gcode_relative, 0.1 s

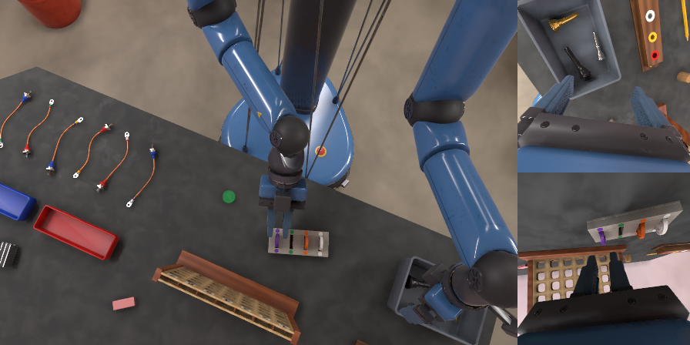R 478 21 75, 76 11 -64, -15 99 0, 22. L 540 328 140, 23 3 -97, 76 -63 17, 94. Camera 525 -10 855, -20 -5 -98, -24 97 0

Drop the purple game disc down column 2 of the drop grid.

T1 G91 G1 X2.3 Y0.6 Z-2.0
